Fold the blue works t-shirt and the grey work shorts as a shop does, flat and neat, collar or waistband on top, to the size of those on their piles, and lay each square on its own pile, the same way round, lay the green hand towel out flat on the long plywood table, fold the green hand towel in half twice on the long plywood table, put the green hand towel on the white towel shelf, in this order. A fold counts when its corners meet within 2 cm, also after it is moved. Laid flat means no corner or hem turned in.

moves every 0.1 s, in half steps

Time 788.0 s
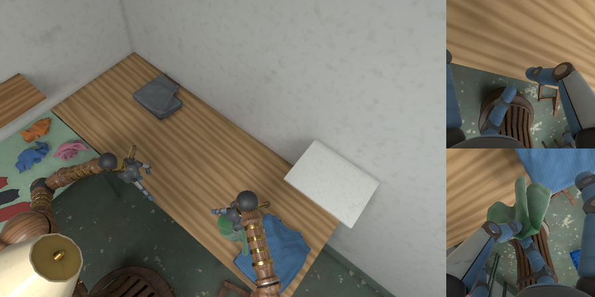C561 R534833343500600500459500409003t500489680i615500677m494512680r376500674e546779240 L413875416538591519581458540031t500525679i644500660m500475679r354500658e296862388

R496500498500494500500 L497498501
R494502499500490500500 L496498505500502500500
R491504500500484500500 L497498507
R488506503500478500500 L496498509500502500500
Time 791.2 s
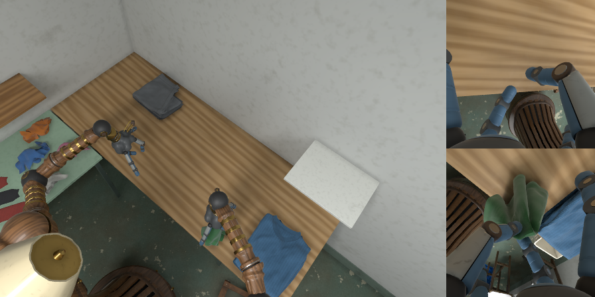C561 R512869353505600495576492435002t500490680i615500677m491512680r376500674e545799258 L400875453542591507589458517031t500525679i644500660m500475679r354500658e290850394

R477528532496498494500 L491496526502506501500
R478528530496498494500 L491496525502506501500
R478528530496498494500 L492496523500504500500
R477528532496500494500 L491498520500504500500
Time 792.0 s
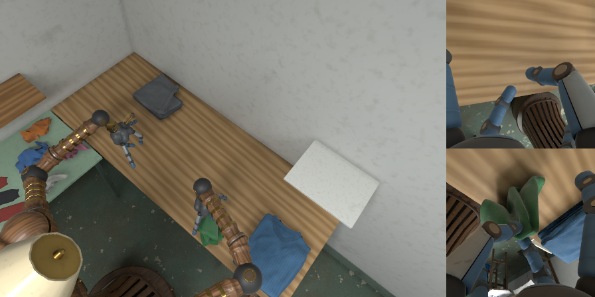C561 R503882368516598487575479437002t500490679i615500677m491512680r376500674e536802283 L397874464542591504590458510031t500525679i644500660m500475679r354500658e292845397

R481526529494500493500 L494496515503504499500
R480524531494498493500 L494496515501504498500
R481522529495498491500 L494498513500504500500
R483520523496500494500e470518544 L495498511
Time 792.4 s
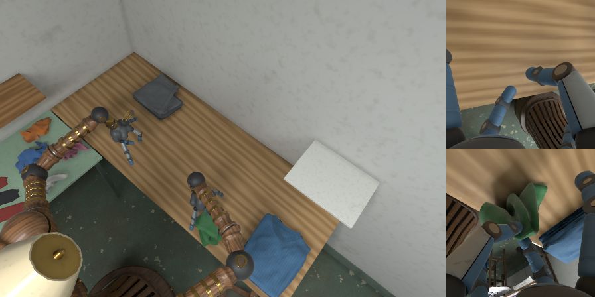C561 R498888375521596482574472438002t500490679i615500677m491512680r376500674e529804294 L395874468542590503590457507031t500525679i644500660m500475679r354500658e292843399

R486516518498500495500 L497496507502502501500
R492510509 L498496504
R496504505 L500498500500502500500
R500500500500500500500
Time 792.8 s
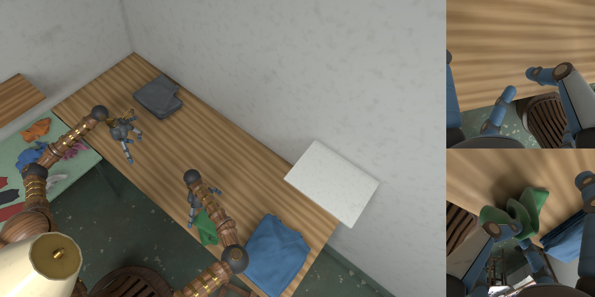C561 R496891378523595481573470439002t500490679i615500677m491512680r376500674e525806299 L395874470542591502590458505031t500525679i644500660m500475679r354500658e293842399

R499500497
hold
R499498497 L499496497
hold
hold
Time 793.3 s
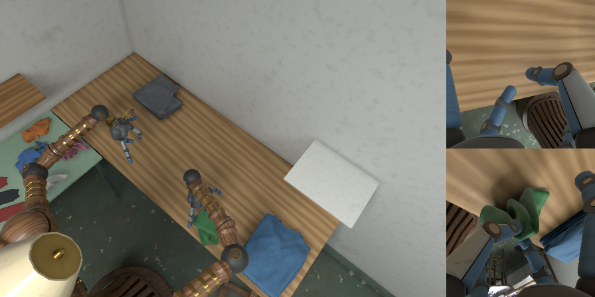C561 R496891378523595480573470439002t500490679i615500677m491512680r376500674e525806299 L395874470542591502590458505031t500525679i644500660m500475679r354500658e293842399

hold
hold
L502496496
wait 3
R498500499
R497504503499500497500
R492508509497500497500
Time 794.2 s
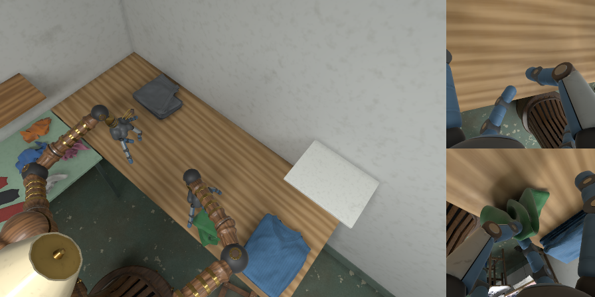C561 R496892379524595480573469439002t500490679i615500677m491512680r376500674e525806300 L395874470542591502590458505031t500525679i644500660m500475679r354500658e293842399

R488512517497500497500
R484518521497498497500
R480522526496498494500
R479522528496500494500
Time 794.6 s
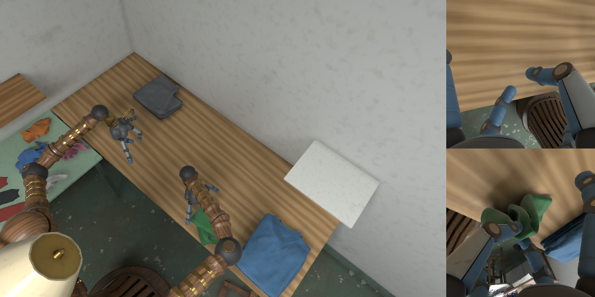C561 R492896384527594477572465440002t500490679i615500677m491512680r377500674e518808307 L395874470542591502590458505031t500525679i644500660m500475679r354500658e293842399

R478522530496500494500
R481524529496500494500
R479524528496500494500
R479522528496500494500
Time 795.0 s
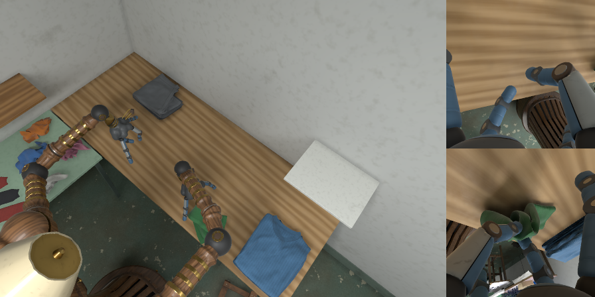C561 R488901391531591473570459441002t500491679i615500677m491512680r377500674e508811317 L395874470542591502590458505031t500525679i644500660m500475679r354500658e293842400

R480522531496498494500
R480522531496498494500
R478522530496500494500
R478522530497500492500
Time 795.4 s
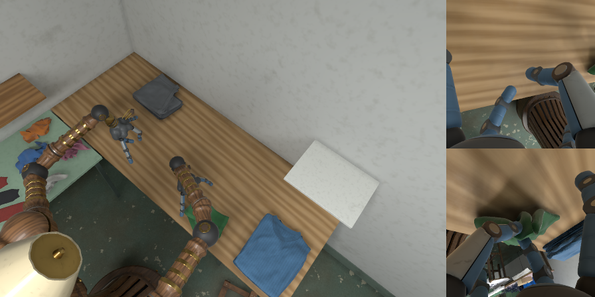C561 R483907398535589470568454443002t500491679i615500677m491513680r377500674e495814325 L395874470542591502590458505031t500525679i644500660m500475679r354500658e293842400

R478522530497498492500
R478522530496498494500
R478522530496500494500
R478520530497500492500
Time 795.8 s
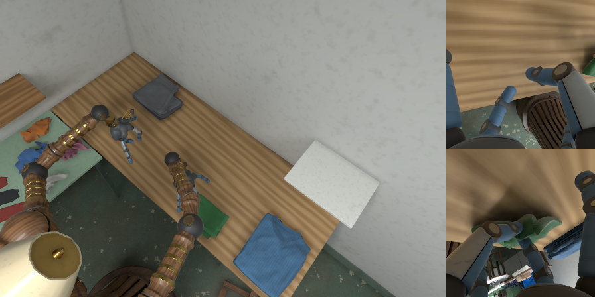C561 R479912405539586466566448445002t500491679i615500677m491513680r377500674e479819333 L395874470542591502590458505031t500525679i644500660m500475679r354500658e293842400

R478518530497498492500
R481514522498498495500
R485508513500498496500
R490506513500498496500
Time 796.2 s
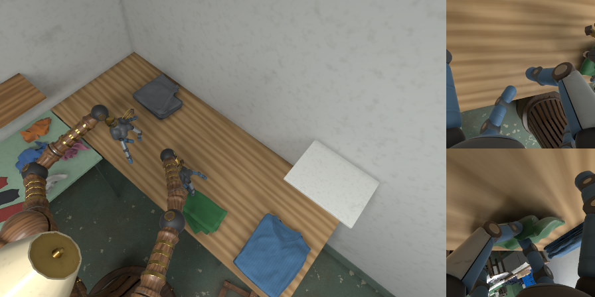C561 R474916411543583464564444447002t500491679i615500677m491513680r377500675e461823338 L395874470542591502590458505031t500525679i644500660m500475679r354500658e293842400

R489506510499500497500
R488502503499500497500e379530506 L499498497
Re423520501
hold
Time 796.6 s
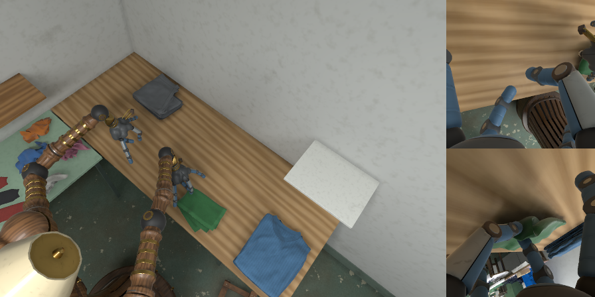C561 R473917414544582463563443447002t500491679i615500677m491513680r377500675e440828339 L395874470542591502590458505031t500525679i644500660m500475679r354500658e293842400

R501496487501498498500
hold
hold
hold
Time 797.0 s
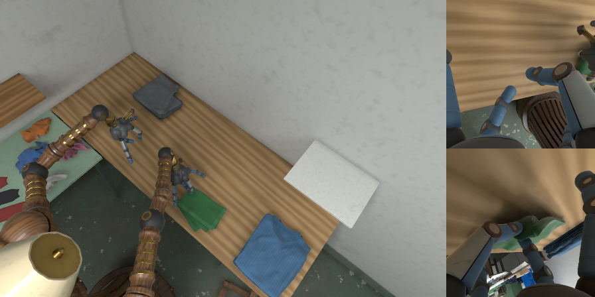C561 R473917414545582463563442448002t500491679i615500677m491513680r377500675e439829339 L395874470542591502590458505031t500525679i644500660m500475679r354500658e293842400

hold
R499496487502500501500e552484501
R502494486503500503500t500508494i506500497m509483489r490500494e581472499
R509492484504500506500t500490499i517500491m509504496r484500489
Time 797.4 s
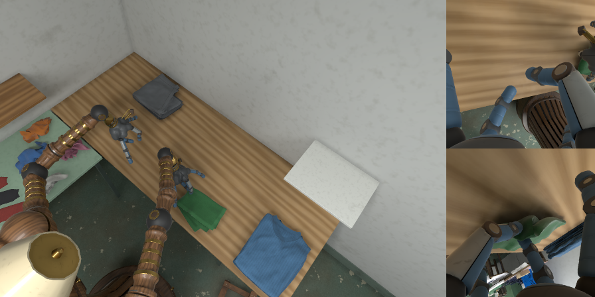C561 R473917414544582464563443447003t500491679i616500676m491513680r375500674e450825340 L394874470542591502590458505031t500525679i644500660m500475679r354500658e293842400

R504494486504502506500t500478501i527500483m509521499
R502494490502502505500t500475500i520500487m507526500r484500487
R501494492503500503500t500479500i514500490m502523501
R500494491505500504500t500491500i507500494m500510501r495500496
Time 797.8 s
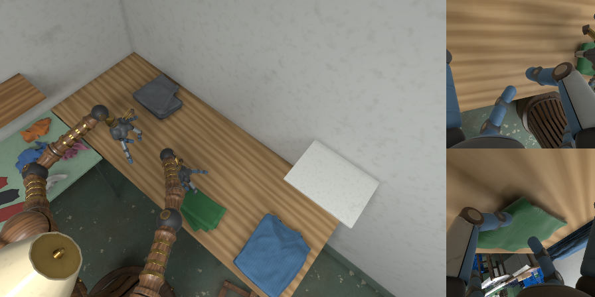C561 R473916413541584466565446446052t500464679i642500661m500535678r359500662e460821339 L395874470542591502590458505031t500525679i644500660m500475679r354500658e293842400

R502494490t500498500r495500496
R503494493502500505500r496500496
R502496495504500506500m500499500
R502494495r497500497
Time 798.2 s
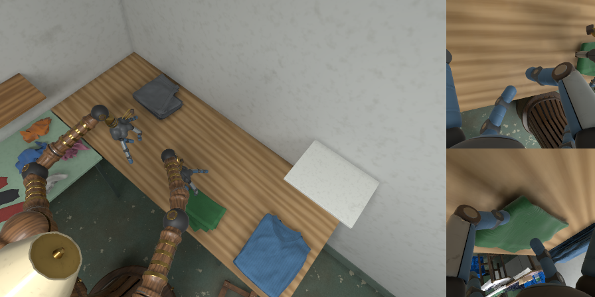C561 R474916412538587468567450445057t500462679i646500657m500538679r357500660e467819337 L395874470542591502590458505031t500525679i644500660m500475679r354500658e293842400

R501494494503502503500r497500497
R501494494504500506500
R501496494504500506500
R502496495505500504500
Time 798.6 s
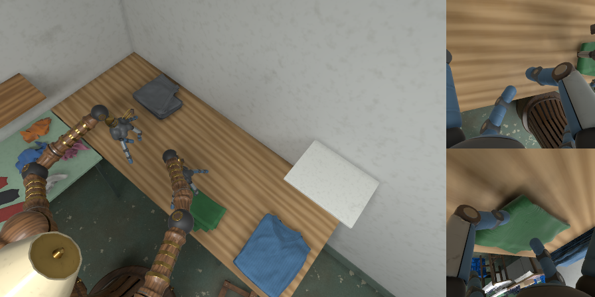C561 R474915412535589470568454443056t500462679i646500657m500538679r358500661e472817336 L395874470542591502590458505031t500525679i644500660m500475679r354500658e293842400

R501494494503500503500r497500497
R502494495503500503500
R502494496505500504500
R502492496505500504500r497500497
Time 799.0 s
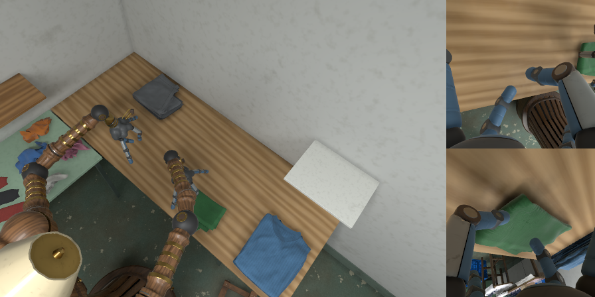C561 R474915412533590473569457442056t500462679i646500657m500538679r359500662e476816335 L395874470542591502590458505031t500525679i644500660m500475679r354500658e293842400

R502492495504500506500
R502490495504502506500r497500497
R501486494506502507500r494500495
R502482495506502507500
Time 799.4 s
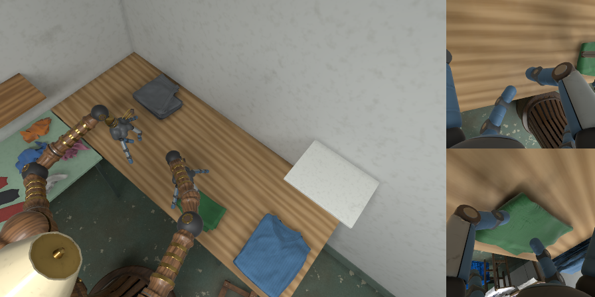C561 R474913412529593476571462440056t500462679i646500657m500538679r360500663e482814333 L395874470542591502590458505031t500525679i644500660m500475679r354500658e293842400

R502480495506502507500r495500496
R503476493506502507500r497500497
R502470495506502507500
R502466495506502507500
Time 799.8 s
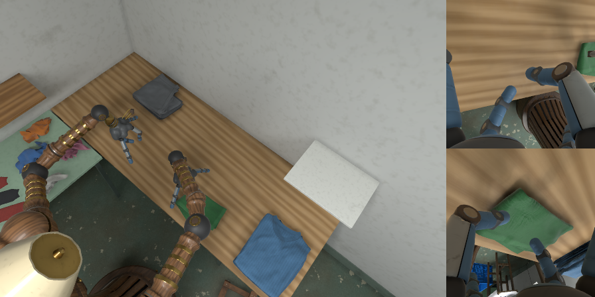C561 R475908411524595480572469438056t500462679i646500657m500538679r355500658e489810330 L395874470542591502590458505031t500525679i644500660m500475679r354500658e293842400

R503466493506502507500
R505464493506502507500
R504460495508502508500
R502460495508500508500
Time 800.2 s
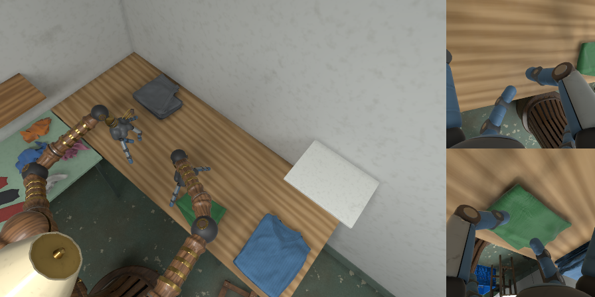C561 R475900411519597484572476435056t500462679i646500657m500538679r354500657e497806326 L395874470542591502590458505031t500525679i644500660m500475679r354500658e293842400

R503462493506500507500
R502474495502502505500
hold
hold
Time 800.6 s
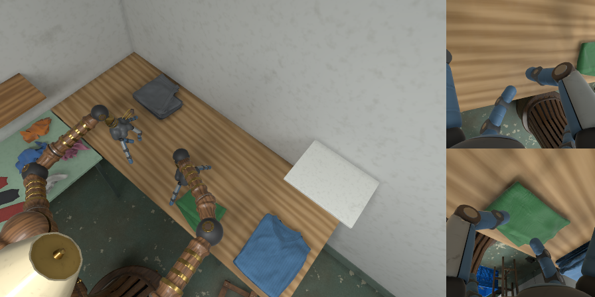C561 R476895410515598486573480434056t500462679i646500657m500538679r354500657e500803323 L395874470542591502590458505031t500525679i644500660m500475679r354500658e293842400

hold
hold
R503496493t500505500m500495500 L506496492502502501500t500505500m500494500
R510492487500502500500 L514498484502506501500
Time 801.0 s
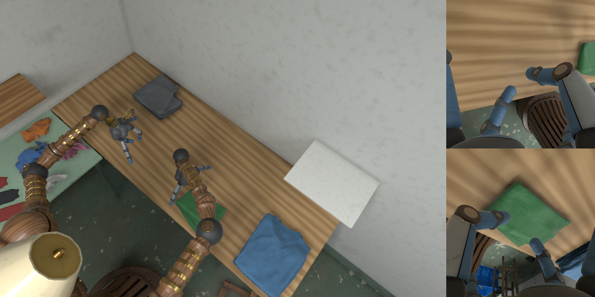C561 R476895410515598486573480434054t500463679i646500657m500537679r354500657e501803323 L395874469542591502591458504033t500526679i644500660m500474679r354500658e293842400

R522486479502506501500t500505500m500494500 L524500476501512503500t500504500
R532482472504510502500t500502500m500498500 L535500465501518503500
R542478464504512502500t500504498i498500502m500494497r502500502 L548500451503524503500
R552474457503514503500t500502500i500500501m500498500r500500501 L556502442502528505500
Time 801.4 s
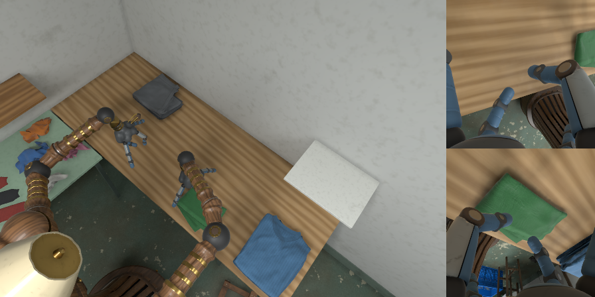C561 R483892405514598487568481429043t500469678i646500657m500531678r354500658e509800317 L403875462540592498591460492041t500530679i644500660m500469679r354500658e296841402

R555470454503516503500t500503499i499500501m500494498r501500501 L561502440502530505500
R553470453503516503500t500507497i495500505m500488495r504500503 L561502440503532503500
R551472453501516503500t500500501i500500499m500501501r499500499 L560504439502532505500e549498522
R553472453502516501500t500501500i502500498m500499500r497500498 L560506439502532505500
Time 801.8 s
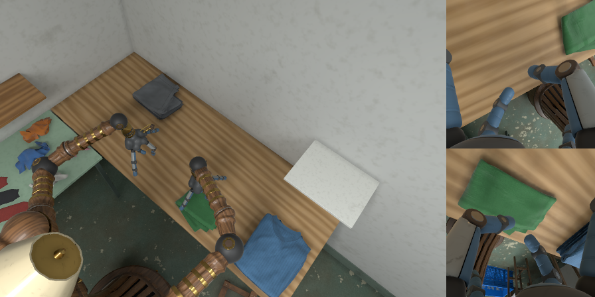C561 R495886395510599488559485421030t500474677i642500661m500523676r360500663e521796306 L416876449535593491588464469041t500530679i644500660m500469679r354500658e304840407

R555472454504516502500t500497502i504500496m500507503r497500497 L561506440503532503500
R553474453503516503500t500498501r497500497 L560504439502530505500
R553474453503516503500 L560504439502530505500
R552474455503514503500 L560508439502532505500
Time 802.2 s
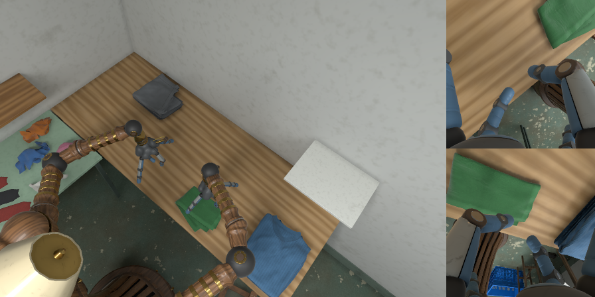C561 R507880386507599490549488414039t500471679i646500657m500529678r355500658e530793293 L430878436528595485579468448041t500530679i644500660m500469679r354500658e315838412

R552476455504514502500 L557510440503532503500e564498517
R552478455502516501500 L557510440503530503500e566500514
R551478454501516503500 L558512438502530505500e571496513
R551478454503516503500 L558512438502532505500
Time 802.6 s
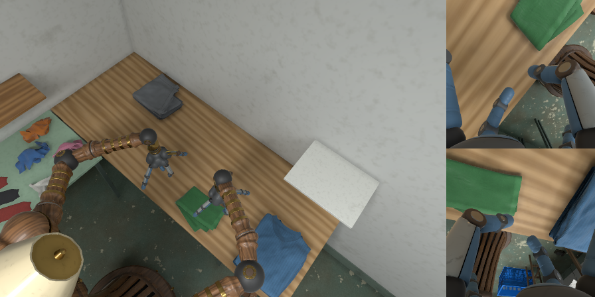C561 R519875377504600492539491408039t500471679i646500657m500530678r355500658e537790280 L443881423520596481565472429041t500530679i644500660m500469679r354500658e329837415

R551480454504516502500 L555514439503530503500
R552480455504514502500 L555516439503528503500
R551480454502514501500 L554518436502528501500
R551482454500516500500 L554520436503526499500
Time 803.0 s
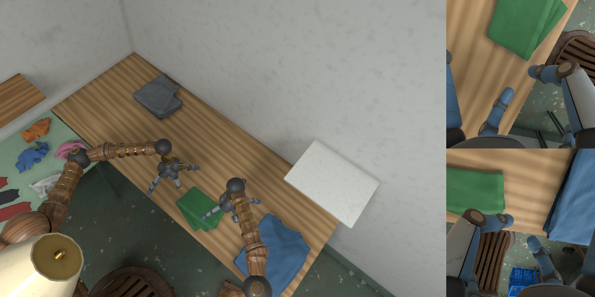C561 R530871367502600494528494404039t500471679i646500657m500530678r355500658e542787268 L455885410513597478548475416041t500530679i644500660m500469679r354500658e344835417

R550484456502516501500 L553522440503524499500e568508495
R550486456502514501500 L553522440502524501500e569510491
R550486456502514501500 L551524437503526499500
R547486457503514499500 L551526437503526499500
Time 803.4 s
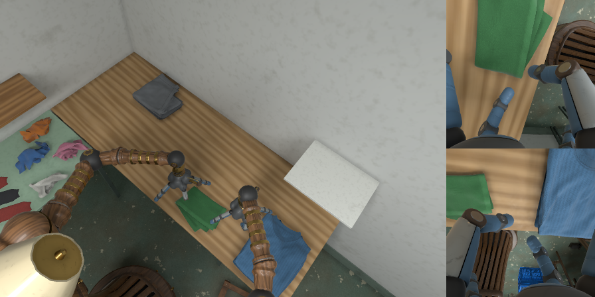C561 R542868358501600495517495402039t500471679i646500657m500530678r355500658e545786257 L468890397508597478530477408041t500530679i644500660m500469679r354500658e358836416

R547486457501514498500 L549526438503524499500
R547488457500516500500 L549526438503524499500
R547490457502516501500 L548528440503524499500
R549490458503514499500 L548530440503524499500e570510476
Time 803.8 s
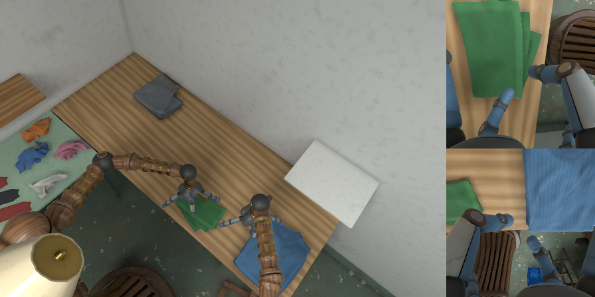C561 R553866349500600497505497400039t500471679i646500657m500530678r355500658e547784247 L479897383503598479512479403041t500530679i644500660m500469679r354500658e373836413

R547490457503514499500 L547530438503524499500e571512472
R546490459500514500500 L547530438503526499500
R546490459500514500500 L546532439503526499500
R544490460503514499500 L545532441503524499500
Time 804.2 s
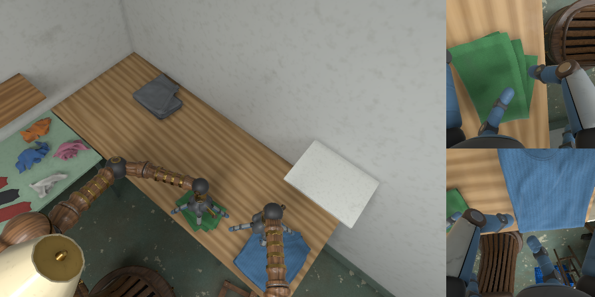C561 R565864340500600498494498400039t500470679i646500657m500530678r355500658e547784238 L490904370499598481493481402041t500530679i644500660m500469679r354500658e389837407

R544492458503516499500 L546532439503524499500
R544492460503516499500 L544530440503524499500
R536492468500512500500 L537526451503520499500
R526492474500508500500 L528520462501516498500
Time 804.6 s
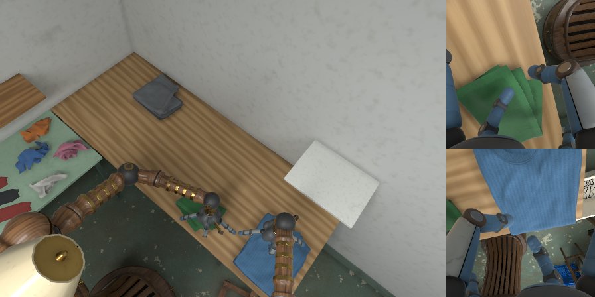C561 R575863331500600499483499401039t500471679i646500657m500530678r355500658e547783231 L501911357495598483475482405041t500530679i644500660m500469679r354500658e404837399

R515494485501506498500 L518514475501510498500
R508496491501504498500 L508508486501506498500e516510483
R502496495 L502502495
hold
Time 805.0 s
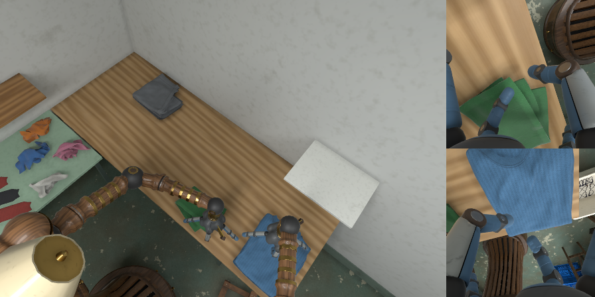C561 R578862329500600500480500402039t500471679i646500657m500530678r355500658e547783229 L504914354494598484470483406041t500530679i644500660m500469679r354500658e408838396

L498496499
hold
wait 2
R495498502 L496500500
L495500502
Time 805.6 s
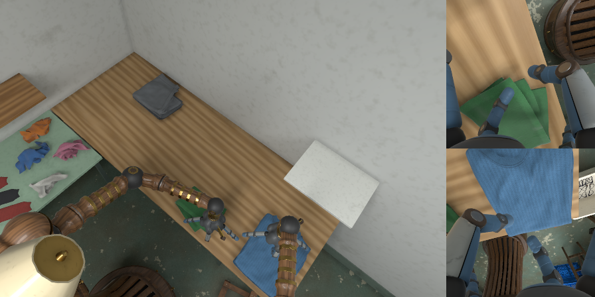C561 R578862329500600500480500402039t500471679i646500657m500530678r355500658e547783229 L504914354495598484470483406041t500530679i644500660m500469679r354500658e407838396

R495496502
R496496500
hold
hold
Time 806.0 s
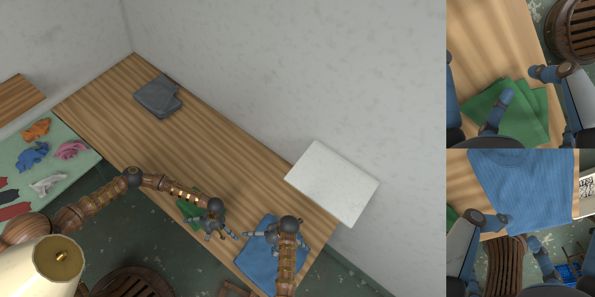C561 R578862329500600500480500402039t500470679i646500657m500530678r355500658e547783229 L504914354495598484470483406041t500530679i644500660m500469679r354500658e407838396

L496510500
L494522499
L494526499
L496522500
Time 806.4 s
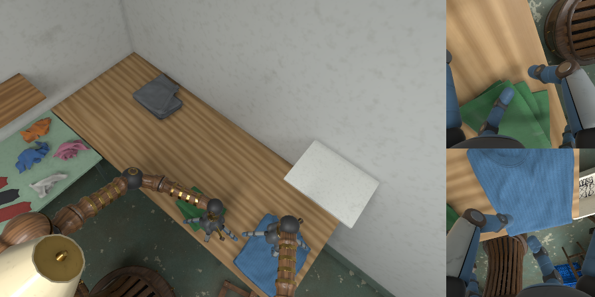C561 R578862329500600500480500402039t500470679i646500657m500530678r355500658e547783229 L503919354494598483470483406041t500530679i644500660m500469679r354500658e407840395

L496518498
L496516498
L496514498
L497514501
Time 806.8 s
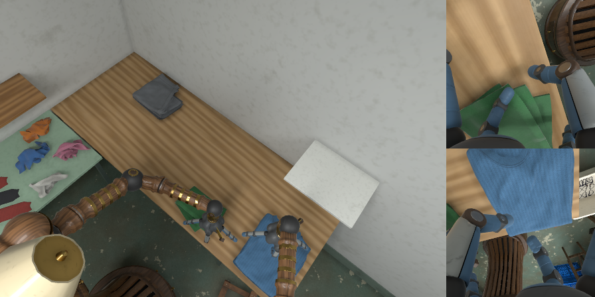C561 R578862329500600500480500402039t500470679i646500657m500530678r355500658e547783229 L503923354495598484470483406041t500530679i644500660m500469679r354500658e407842395

L497512501
L498510499
L498506499
L496504500
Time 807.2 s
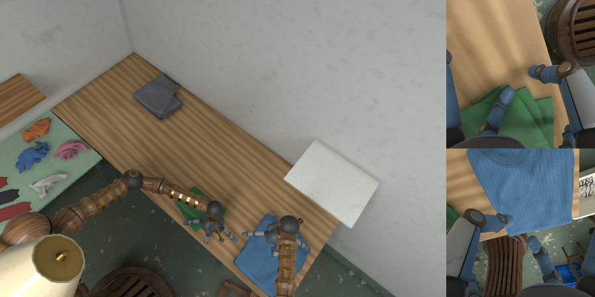C561 R578862329500600500480500402039t500470679i646500657m500530678r355500658e547783229 L503925354495598484470483406041t500530679i644500660m500470679r354500658e407843394

L496502498
L497500497
L497500497
L496498494m501499500
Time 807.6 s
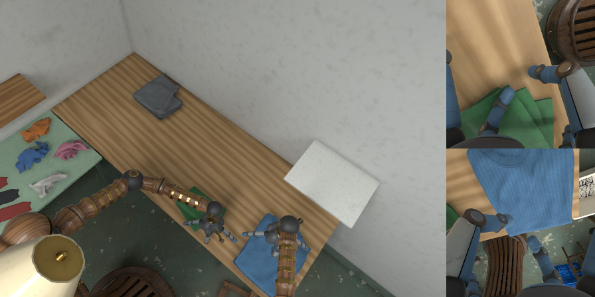C561 R578862329500600500480500402039t500471679i646500657m500530678r355500658e547783229 L503925353495599484470483406041t500530679i644500660m500470679r354500658e407843394

L495498491500498500500m501498500
L496500489500496500500
L496500485498496499500
L494498480498496499500
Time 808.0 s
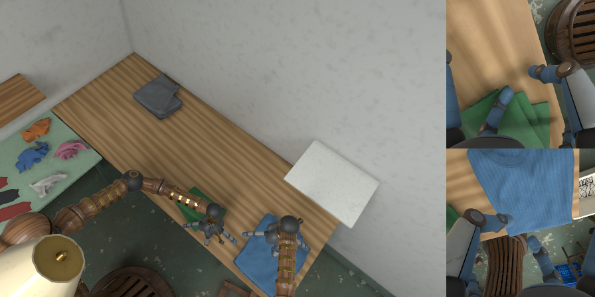C561 R578862329500600500480500402039t500471679i646500657m500530678r355500658e547783229 L503925350495598483473482405043t500530679i644500660m500468679r354500658e407843394

L494498480500496500500m500500501
L494500478500496500500
L494500478500496500500
L493498477500496500500m500501500
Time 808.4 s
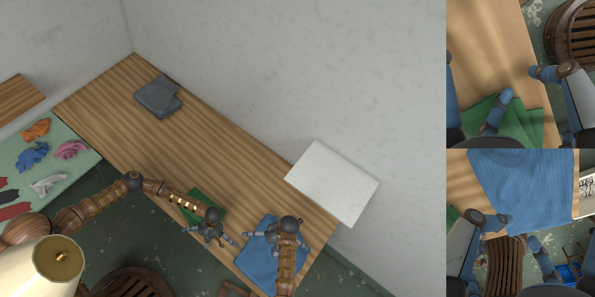C561 R578862329500600500480500402039t500470679i646500657m500530678r355500658e547783229 L502925346496599483476483405043t500530679i644500660m500468679r354500658e407844393

L494498480500496500500
L495498482500496500500
L497498488500494500500
L497498492
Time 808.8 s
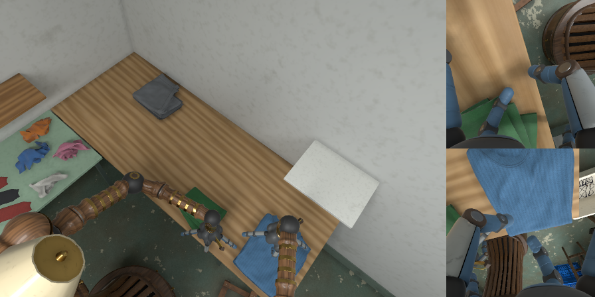C561 R578862329500600500480500402039t500470679i646500657m500530678r355500658e547783229 L501925342496599483479483404042t500530679i644500660m500469679r354500658e407845392

L497494497499498497500
L496490498
L497488501500500500500e502502495
L497486501
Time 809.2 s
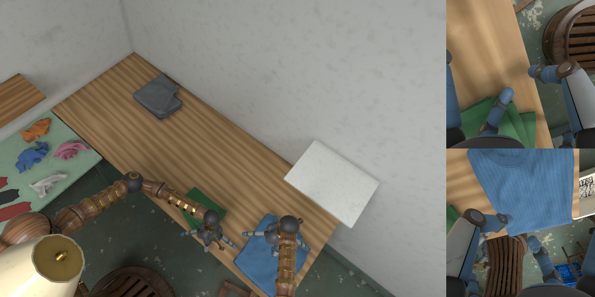C561 R578862329500600500480500402039t500470679i646500657m500530678r355500658e547783229 L501923342497598483480483404042t500530679i644500660m500469679r354500658e407845392

L498484499
L497484501
L498486504505502498500
L499488506508502497500
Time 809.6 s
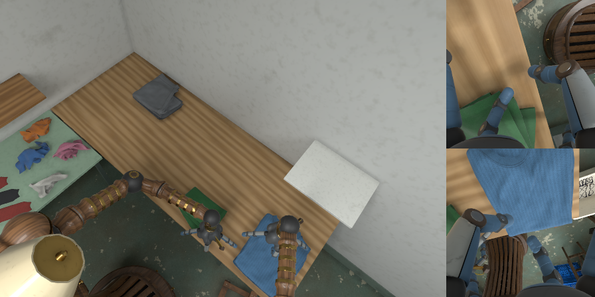C561 R578862329500600500480500402039t500470679i646500657m500530678r355500658e547783229 L502920343497599486479485403042t500530679i644500660m500469679r354500658e407844393

L500488511510502498500
L500488515510502498500
L500488520510504498500
L501490522510504498500
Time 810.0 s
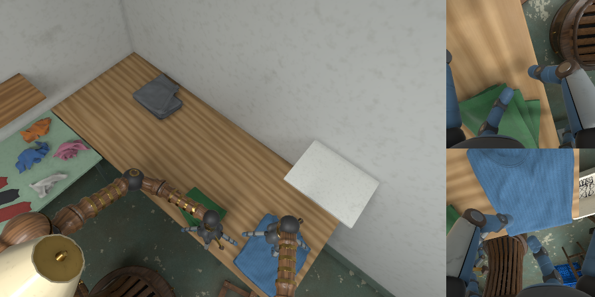C561 R578862329500600500480500402039t500470679i646500657m500530678r355500658e547783229 L502918347499600493476493403042t500530679i644500660m500469679r354500658e408840394

L501494513507502499500
hold
hold
L498498504i502500498m500502499
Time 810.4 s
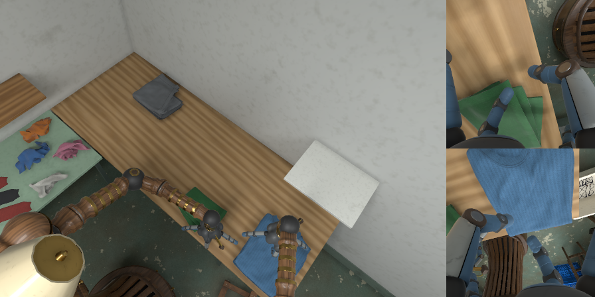C561 R578862329500600500480500402039t500470679i646500657m500530678r355500658e547783229 L503918348499600495476495403042t500530679i644500660m500469679r354500658e408839394

L499498506t500497499i501500499m500506498r502500501
L501498512503502499500t500499500i502500498m500502500r500500499
L503500519504504500500t500497499i502500498m500504498r501500501
L505502524506506501500t500501501i505500496m500498501r498500499
